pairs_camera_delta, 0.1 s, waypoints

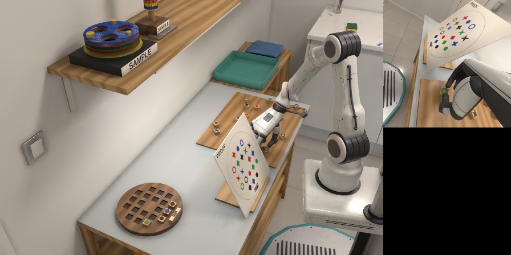R 342 100 1786, 2 79 61, -84 34 -42, 9, tips 24 41 155, 26 81 158, 9 62 100, -14 57 89, -30 56 81. Base. Camera 1971, -2 -80 -60

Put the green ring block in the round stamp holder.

position x=+0 y=+0 z=+0 rotation rx=-0.1 ry=+0.0 rz=-0.1 grip=-9 thumb thumb_x=+1 thumb_y=+4 thumb_z=-2 index index_x=+1 index_y=-5 index_z=-2 middle middle_x=+0 middle_y=+0 middle_z=-3 ring ring_x=-1 ring_y=+1 ring_z=-2 little little_x=+0 little_y=+1 little_z=-2 | base forward=+0 left=+0 turn_left=+0.0
